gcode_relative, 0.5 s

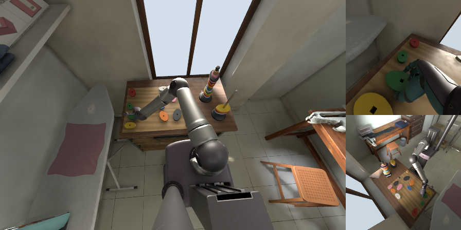R 487 452 823, -6 42 -91, 99 14 0, 41, tips 15 8 124, 15 85 125, 6 43 74, -10 41 65, -21 39 59. Base. Camera 7 151 1713, 46 -3 -89, -7 -100 0

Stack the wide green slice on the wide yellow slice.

G91 G1 X-0.2 Y-1.2 Z2.0 A0.0 B0.0 C0.0 S24.8
M100 (thumb) 1.0 10.8 -1.9
M100 (index) 0.7 -9.7 -1.9
M100 (middle) 0.0 0.1 -3.7
M100 (ring) -0.9 -0.1 -3.9
M100 (little) 0.9 -0.4 -2.8
